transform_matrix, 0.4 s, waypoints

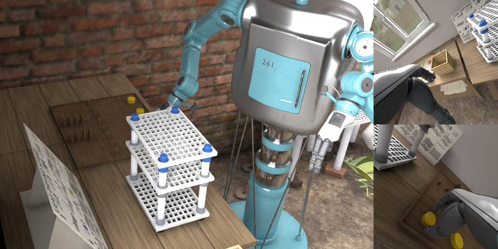R 267 -380 40, 0 0 -100, 84 -54 0, 41, tips 15 19 125, 21 76 126, 4 75 126. L 387 272 310, 0 0 -100, -100 0 0, 96, tips 15 12 123, 21 -106 124, 4 -106 125. Base. Camera 1481 524 1037, -71 -46 -53, -58 81 7
right matrix: 0.540 0.842 -0.003 0.267 0.842 -0.540 -0.003 -0.380 -0.004 -0.001 -1.000 0.040; gripper: 0.041; thumb: 0.015 0.019 0.125; index: 0.021 0.076 0.126; middle: 0.004 0.075 0.126
left matrix: 0.000 -1.000 0.000 0.387 -1.000 0.000 0.000 0.272 0.000 0.000 -1.000 0.310; gripper: 0.096; thumb: 0.015 0.012 0.123; index: 0.021 -0.106 0.124; middle: 0.004 -0.106 0.125
base: 0.000 0.000 0.000

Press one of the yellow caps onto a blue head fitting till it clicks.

right matrix: 0.539 0.842 -0.002 0.267 0.842 -0.539 -0.003 -0.381 -0.004 0.000 -1.000 0.028; gripper: 0.015; thumb: 0.015 0.027 0.125; index: 0.021 0.066 0.126; middle: 0.004 0.065 0.126
